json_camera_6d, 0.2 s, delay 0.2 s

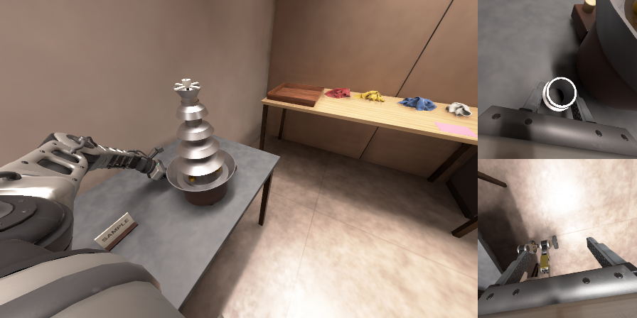R 444 137 168, 0 79 61, 85 32 -41, 110. L -312 81 776, 53 38 76, 57 51 -65, 47. Base. Head 31 38. Camera 573, 0 -79 -61
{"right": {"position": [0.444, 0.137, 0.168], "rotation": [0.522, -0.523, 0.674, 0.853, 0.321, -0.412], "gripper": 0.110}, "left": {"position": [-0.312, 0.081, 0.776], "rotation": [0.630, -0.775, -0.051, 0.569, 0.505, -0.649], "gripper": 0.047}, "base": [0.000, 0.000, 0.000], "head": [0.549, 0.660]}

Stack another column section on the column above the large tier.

{"right": {"position": [0.444, 0.137, 0.168], "rotation": [0.522, -0.523, 0.674, 0.853, 0.321, -0.412], "gripper": 0.110}, "left": {"position": [-0.332, 0.064, 0.746], "rotation": [0.628, -0.777, -0.049, 0.574, 0.504, -0.645], "gripper": 0.037}, "base": [0.000, 0.000, 0.000], "head": [0.548, 0.660]}
